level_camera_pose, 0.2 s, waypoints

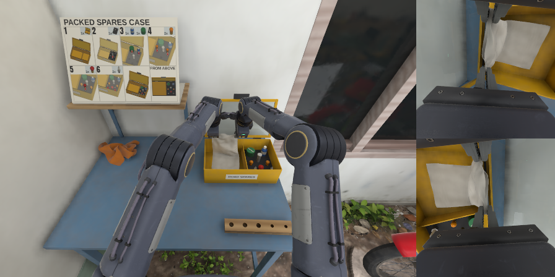R 138 548 648, -8 93 37, 0 -37 93, 8. L 30 550 648, 9 93 37, -1 37 -93, 3. Base. Head 0 41. Camera 696, 0 66 75, 100 0 0
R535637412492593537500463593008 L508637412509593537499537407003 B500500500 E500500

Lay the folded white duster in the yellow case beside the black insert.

R535639408492593536500464593006 L508640408509593537499537407006
